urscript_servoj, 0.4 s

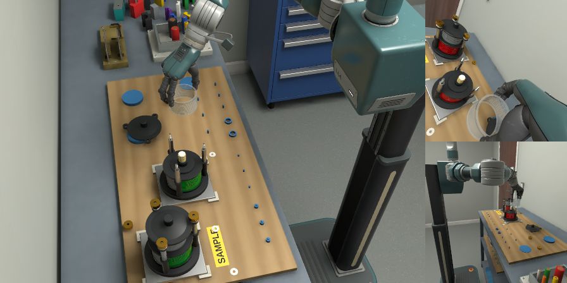R joints 91 66 -91 124 70 -58 34, 492 -152 245, 1 -1 -100, 87 49 0, 74, tips 15 3 125, 24 92 126, 6 92 125, -10 42 56, -22 41 51. Torso joints 801. Base. Camera 627 813 1088, -15 -67 -73, -97 22 0
servoj([1.5864, 1.1579, -1.5883, 2.1584, 1.2179, -1.0118, 0.5920])
rq_move(58)
set_thumb([0.015, 0.003, 0.125])
set_index([0.024, 0.092, 0.126])
set_middle([0.006, 0.092, 0.125])
set_ring([-0.010, 0.042, 0.056])
set_little([-0.022, 0.041, 0.051])
set_torso([0.801])
set_base([0.000, 0.000, 0.0000])

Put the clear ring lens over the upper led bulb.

servoj([1.6412, 0.8619, -1.6281, 2.0834, 1.1344, -1.0809, 0.8334])
rq_move(98)
set_thumb([0.015, 0.017, 0.125])
set_index([0.024, 0.086, 0.126])
set_middle([0.006, 0.083, 0.124])
set_ring([-0.010, 0.043, 0.056])
set_little([-0.021, 0.040, 0.052])
set_torso([0.797])
set_base([0.000, 0.000, 0.0001])
